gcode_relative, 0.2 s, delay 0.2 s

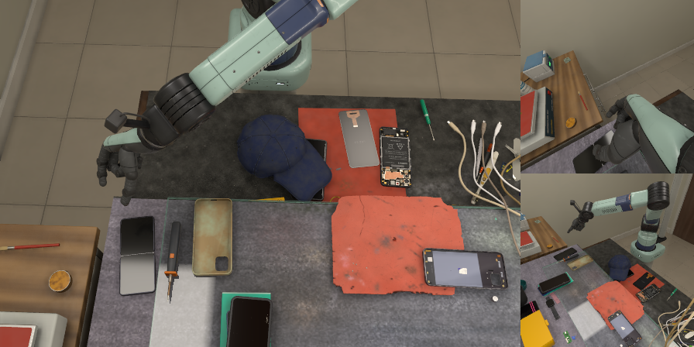R 513 -274 161, 66 -26 -71, -61 -73 -30, 37, tips 15 11 125, 15 83 125, 6 43 75, -10 40 67, -21 39 60. Camera 869 3 975, -44 -1 -90, -3 100 0

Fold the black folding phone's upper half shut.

G91 G1 X23.4 Y4.6 Z-27.6 A-3.0 B4.9 C13.7 S37.2
